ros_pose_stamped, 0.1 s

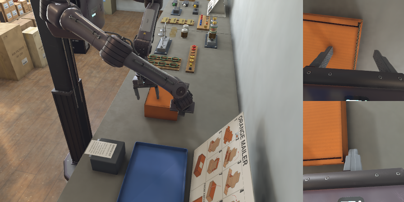R 581 -109 63, -3 62 -79, 100 4 0, 0. L 396 -63 84, 18 1 -98, -98 -5 -18, 95. Base. Camera 622 -1048 851, -16 77 -62, 98 21 1
right_pose: {position: {x: 0.5814, y: -0.1092, z: 0.0625}, orientation: {x: -0.654, y: -0.683, z: -0.226, w: 0.235}}
right_gripper: {position: 0.0000}
left_pose: {position: {x: 0.3960, y: -0.0634, z: 0.0837}, orientation: {x: -0.720, y: 0.688, z: -0.064, w: 0.066}}
left_gripper: {position: 0.0954}
base: {forward: 0.0000, left: 0.0000, turn_left: 0.000}

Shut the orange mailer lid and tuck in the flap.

right_pose: {position: {x: 0.5813, y: -0.1093, z: 0.0624}, orientation: {x: -0.654, y: -0.683, z: -0.226, w: 0.235}}
left_pose: {position: {x: 0.3958, y: -0.0636, z: 0.0817}, orientation: {x: -0.720, y: 0.688, z: -0.061, w: 0.062}}
base: {forward: 0.0000, left: -0.0001, turn_left: 0.000}
